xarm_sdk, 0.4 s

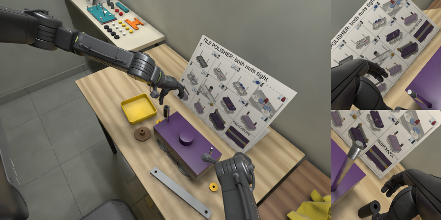R 542 -170 89, 0 0 -100, 99 14 0, 39, tips 13 13 104, 20 65 105, 5 65 106, -8 34 56, -18 33 50. L 532 143 160, 1 0 -100, -98 18 -1, 67, tips 12 1 105, 20 -79 105, 5 -78 105, -8 -34 54, -18 -33 48. Base. Camera 213 -239 724, 38 49 -79, 80 -60 0
right.set_servo_cartesian([541.8, -170.3, 89.0, 179.9, -0.2, 98.3])
right.set_gripper_position(411)
right.move_thumb(12.8, 13.3, 104.2)
right.move_index(19.7, 64.8, 105.3)
right.move_middle(5.4, 65.0, 105.7)
right.move_ring(-8.0, 33.9, 55.7)
right.move_little(-17.8, 33.0, 50.0)
left.set_servo_cartesian([532.0, 143.2, 160.1, -179.6, -0.1, -100.5])
left.set_gripper_position(702)
left.move_thumb(12.3, 0.6, 104.6)
left.move_index(19.9, -78.7, 105.3)
left.move_middle(5.0, -78.3, 105.5)
left.move_ring(-8.4, -33.9, 53.9)
left.move_little(-18.1, -33.0, 48.0)
base.move(0.0, 0.0, 0.0)

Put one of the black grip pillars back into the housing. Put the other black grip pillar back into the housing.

right.set_servo_cartesian([541.8, -170.4, 88.8, 179.9, -0.3, 98.3])
right.set_gripper_position(417)
right.move_thumb(12.9, 13.1, 104.2)
right.move_index(19.5, 64.4, 105.3)
right.move_middle(5.3, 64.9, 105.7)
right.move_ring(-8.1, 34.0, 54.9)
right.move_little(-17.4, 33.0, 49.4)
left.set_servo_cartesian([541.6, 186.7, 89.0, -179.7, 0.0, -99.2])
left.set_gripper_position(693)
left.move_thumb(12.3, -0.4, 104.6)
left.move_index(19.8, -78.9, 105.2)
left.move_middle(5.0, -78.9, 105.5)
left.move_ring(-8.4, -34.0, 55.6)
left.move_little(-17.9, -33.1, 48.6)
base.move(-0.1, 0.0, 0.0)
